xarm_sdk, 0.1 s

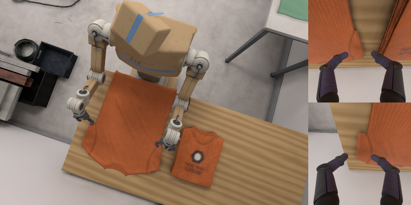R 543 -265 118, 41 0 -91, 0 100 0, 59, tips 0 -38 146, 0 38 146. L 544 257 120, 41 0 -91, 0 100 0, 58, tips 0 38 146, 0 -37 146. Base. Camera 396 142 1216, -10 -3 -99, -31 95 0
right.set_servo_cartesian([543.5, -265.1, 118.4, -180.0, 24.2, 180.0])
right.set_gripper_position(397)
right.move_thumb(0.0, -37.9, 145.9)
right.move_index(0.0, 37.5, 146.4)
left.set_servo_cartesian([543.6, 257.1, 120.0, -179.8, 24.5, -180.0])
left.set_gripper_position(390)
left.move_thumb(0.0, 37.6, 146.0)
left.move_index(0.0, -36.9, 146.1)
base.move(0.0, 0.0, 0.0)

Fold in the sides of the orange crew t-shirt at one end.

right.set_servo_cartesian([579.8, -265.0, 97.7, -181.0, 30.4, 180.2])
right.set_gripper_position(331)
right.move_thumb(0.0, -33.5, 145.9)
right.move_index(0.0, 32.6, 146.4)
left.set_servo_cartesian([579.5, 259.4, 98.3, -178.6, 30.3, -179.9])
left.set_gripper_position(325)
left.move_thumb(0.0, 33.2, 146.0)
left.move_index(0.0, -31.9, 146.1)
base.move(0.1, 0.0, 0.0)
